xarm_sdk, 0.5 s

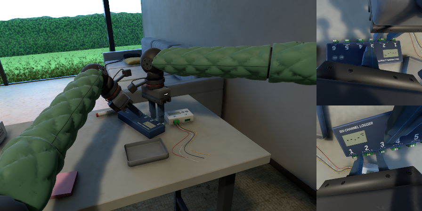R 1000 119 33, 0 0 -100, 93 37 0, 35. L 1030 180 49, 6 -64 -77, -99 -10 1, 0. Camera 356 304 372, 88 -26 -40, -31 -95 -5
right.set_servo_cartesian([999.9, 118.8, 32.7, -179.9, 0.1, 111.5])
right.set_gripper_position(270)
left.set_servo_cartesian([1030.0, 180.3, 49.3, 179.4, -39.9, -83.6])
left.set_gripper_position(0)

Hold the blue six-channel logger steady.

right.set_servo_cartesian([999.4, 119.9, 27.9, -180.0, 0.1, 111.4])
left.set_servo_cartesian([1030.1, 180.7, 45.9, 179.5, -39.8, -83.7])
left.set_gripper_position(2)
